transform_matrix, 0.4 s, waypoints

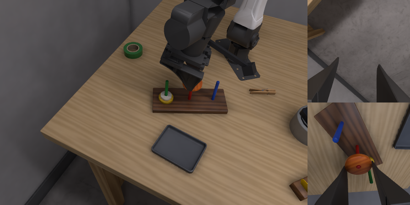R 270 -161 88, 22 -13 -97, 52 85 0, 49. L 397 296 110, -2 -1 -100, 2 100 -2, 75. Camera 469 224 534, -15 -60 -79, -97 24 1
right matrix: -0.824 0.521 0.224 0.270 0.503 0.854 -0.134 -0.161 -0.261 0.002 -0.965 0.088; gripper: 0.049
left matrix: -0.999 0.021 -0.024 0.397 0.022 1.000 -0.015 0.296 0.024 -0.015 -1.000 0.110; gripper: 0.075

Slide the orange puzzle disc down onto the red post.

right matrix: -0.824 0.520 0.223 0.270 0.503 0.854 -0.134 -0.161 -0.260 0.002 -0.966 0.083; gripper: 0.045
